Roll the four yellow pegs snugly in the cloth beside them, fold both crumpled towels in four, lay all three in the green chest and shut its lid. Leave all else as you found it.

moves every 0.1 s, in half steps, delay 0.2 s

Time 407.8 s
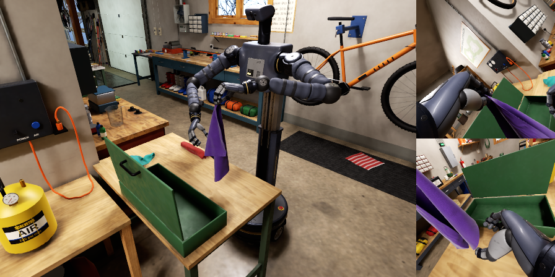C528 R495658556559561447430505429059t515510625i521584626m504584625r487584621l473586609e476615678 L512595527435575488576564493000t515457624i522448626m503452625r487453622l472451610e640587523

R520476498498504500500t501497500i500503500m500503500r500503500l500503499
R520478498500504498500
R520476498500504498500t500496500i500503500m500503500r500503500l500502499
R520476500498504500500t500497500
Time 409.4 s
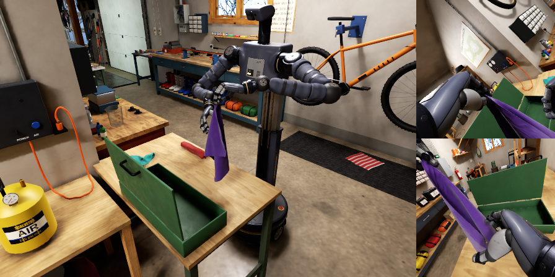C528 R511638554552558437422503438085t515497625i521597626m504596625r487597622l472597606e484625677 L512595527435575488576564493000t515457624i522448626m503452625r487453622l472451610e640587523

R516480500498504498500r500502500
R512486501
R508492499
R502496500
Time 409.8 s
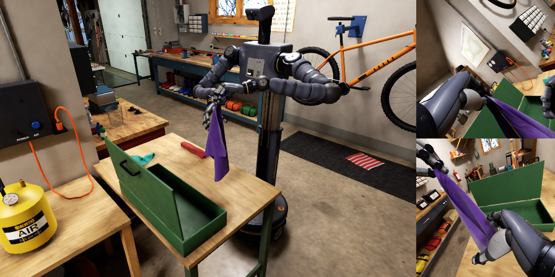C528 R515634554551557436420504440088t515495625i521598626m504598625r487599622l473597606e485627675 L512595527435575488576564493000t515457624i522448626m503452625r487453622l472451610e640587523

R500498500
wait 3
R502502498
R503504494
R507510487
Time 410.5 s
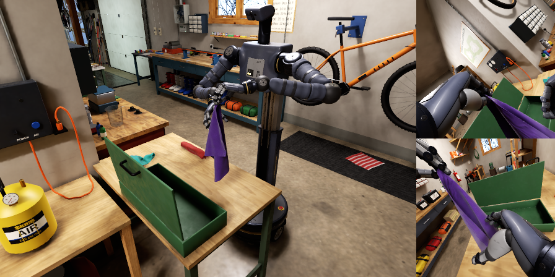C528 R515634554551557436420504439088t515495625i521598626m504598625r487599622l473597606e486627674 L512595527435575488576564493000t515457624i522448626m503452625r487453622l472451610e640587523

R512514483500502502500
R516516478
R514518478
R516520478e512506479
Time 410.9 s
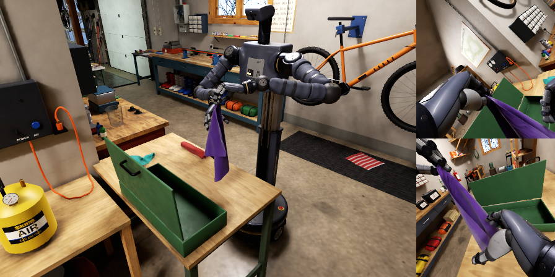C528 R516636551551557435420503440088t515495625i521598626m504598625r487599622l473597606e488629671 L512595527436575488576564493000t515457624i522448626m503452625r487453622l472451610e640587523

R516520478
R516518478
R516518478
R516518480
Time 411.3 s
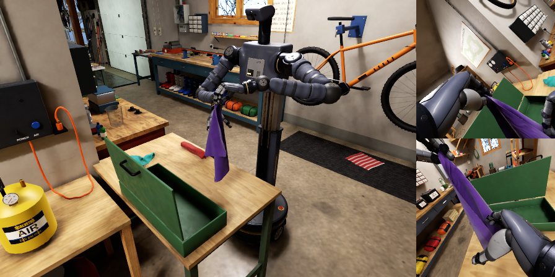C528 R520641546550557435420503440088t515495625i521598626m504598625r487599622l473597606e492631666 L512595527435575488576564493000t515457624i522448626m503452625r487453622l472451610e640587523

R514516482
R509512487
R505506493
R502502498
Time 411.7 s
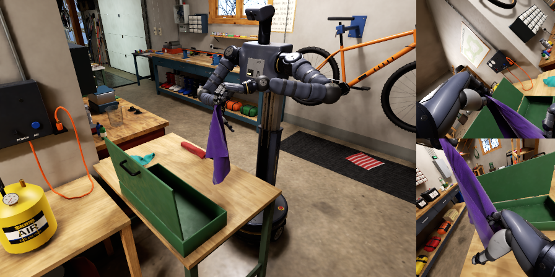C528 R523645541550557435420503440088t515495625i521598626m504598625r487599622l473597606e495632663 L512595527435575488576564493000t515457624i522448626m503452625r487453622l472451610e640587523

hold
hold
hold
hold
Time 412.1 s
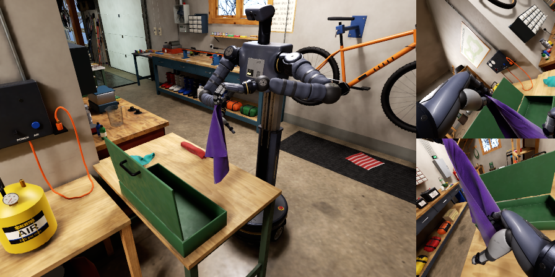C528 R523645541550557435420503440088t515495625i521598626m504598625r487599622l473597606e495633663 L512595527435575488576564493000t515457624i522448626m503452625r487453622l472451610e640587523

hold
hold
hold
hold
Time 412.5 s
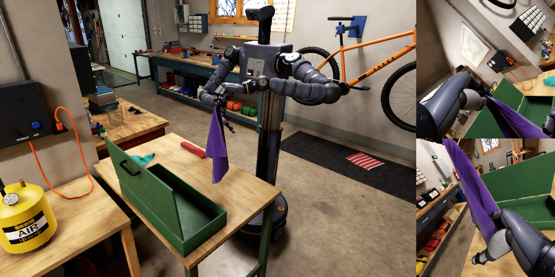C528 R523645541550557435420503440088t515495625i521598626m504598625r487599622l473597606e495633663 L512595527435575488576564493000t515457624i522448626m503452625r487453622l472451610e640587523

hold
hold
hold
hold
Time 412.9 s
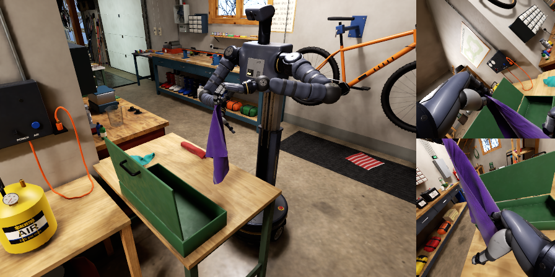C528 R523645541550557435420503440088t515495625i521598626m504598625r487599622l473597606e495633663 L512595527435575488576564493000t515457624i522448626m503452625r487453622l472451610e640587523

hold
hold
hold
hold
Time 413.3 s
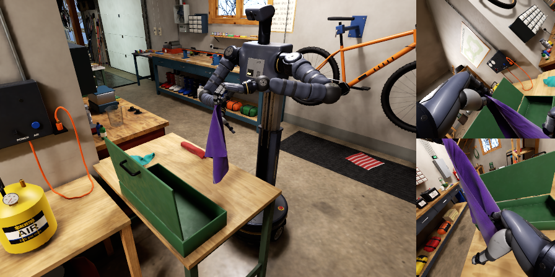C528 R523645541550557435420503440088t515495625i521598626m504598625r487599622l473597606e495633663 L512595527435575488576564493000t515457624i522448626m503452625r487453622l472451610e640587523

hold
R500504500t500502500r501495500l500497501
R500508500500498500500t500508501i499497501m500498500
R498516502502496500500t500503501i499499500m500499500
R496522502502494500500t500511501i500494501m500496500r500498500l499501500
R494526503500494500500t500500499i500498499r499500500l499504499
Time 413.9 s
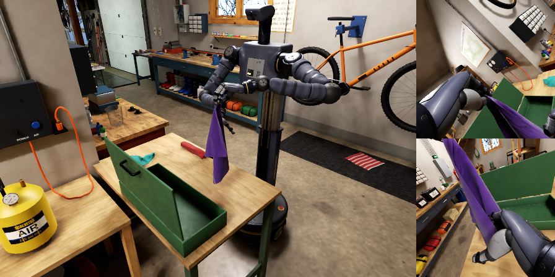C528 R523648541552558437421503439082t515500625i521596626m504597625r488594622l474591608e495633663 L512595527435575488576564493000t515457624i522448626m503452625r487453622l472451610e640587523

R494528501500492500500i500498499m500495500r500498500l499502500
R496530500502492500500t500498499i500499499r500498500e488492503
R496530500500492502500t500502500i500496500m500495500r500496500l500497501e488490501
R494530503500494502500t500502500i500498500m500499500r500495500l500496501
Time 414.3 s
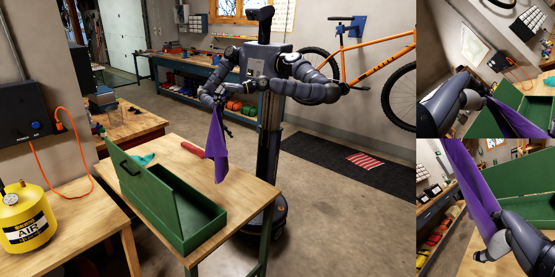C528 R522654541555558440425504434076t515502625i521593625m504592625r488592622l473593608e493632664 L512595527435575488576564493000t515457624i522448626m503452625r487453622l472451610e640587523

R494530503502494500500t500511501i500494501m500497500r500495500l500496501
R496530502502492500500t500503500i500495500m500496500
R496530500500492500500t500502500m500495500r500496500l500497500
R496530500500492500500t500499499i500498499m500495500
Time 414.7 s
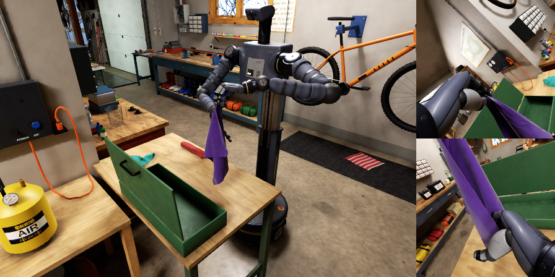C528 R521660542558559443428504431064t515509625i521587626m504588625r488587621l473589609e492630664 L512595527435575488576564493000t515457624i522448626m503452625r487453622l472451610e640587523

R496530500502492502500t500501500i500496500m500495500r500496500l500496500
R496530500502494502500t500502500i500496500
R496530500500494502500t500504500i500495500m500496500r500496500l500496500
R496528500500492502500i500496500m500497500
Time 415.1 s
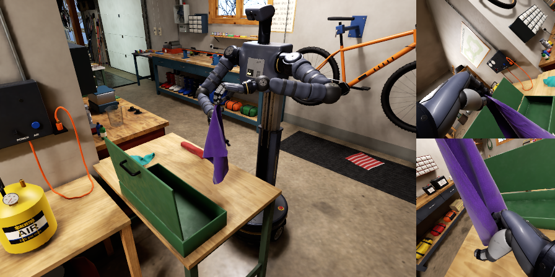C528 R520667542560560447432504427058t515509625i521582625m504582625r488582622l473584609e490629663 L512595527435575488576564493000t515457624i522448626m503452625r487453622l472451610e640587523

R496528502502492502500t500503500i500495500m500495500r500495500l500496500
R496530502502494502500t500504500
R496530500500494500500t500504500i500496500m500496500r500496500l500496500
R498528500500494500500t500504500
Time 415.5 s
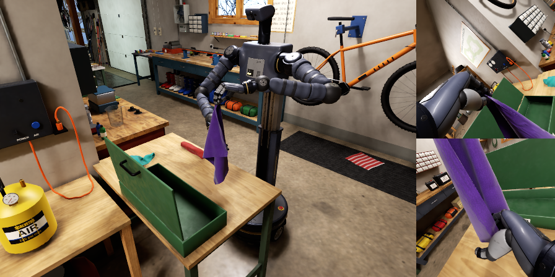C528 R520674542562561451436504423049t515513625i521577625m504577625r488577622l473580609e489627662 L512595527435575488576564493000t515457624i522448626m503452625r487453622l472451610e640587523

R496524500502494502500t500505500i500498500m500498500r500498500
R498516500t500503500i500498500r500496500l500496500
R498510500500498500500t500509498i500495499m500496499r500493500l500493500
R500506500500498500500t500501500i501500500m500499500r500499500l500499500
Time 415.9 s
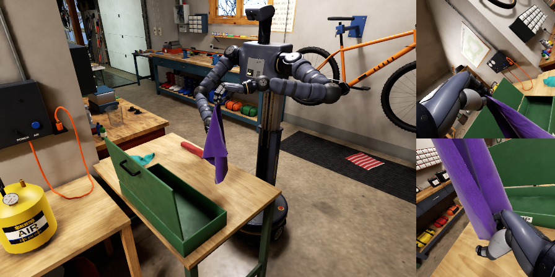C528 R519678542564562454439504421041t515518625i521574625m504574625r488574622l473575609e488625659 L512595527435575488576564493000t515457624i522448626m503452625r487453622l472451610e640587523

Rt500501500i500501500r500502500l500503500
Rt500498500r500504500
R500500502t500499500m500501500
hold
